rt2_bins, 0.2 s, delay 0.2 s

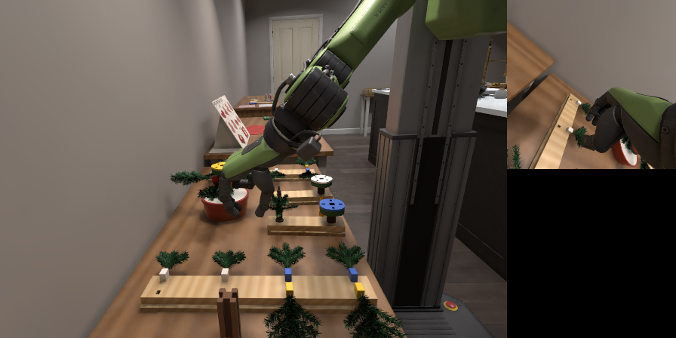R 383 -571 942, -21 0 -98, -19 -98 4, 26, tips 15 26 124, 24 67 125, 7 67 125, -10 40 66. Base. Camera 829 -536 1170, -94 -5 -32, -3 100 -5

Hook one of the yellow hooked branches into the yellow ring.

0 128 127 128 128 128 128 185 128 128 128 128 128 128 128 128 128 128 128 128 128 128 138
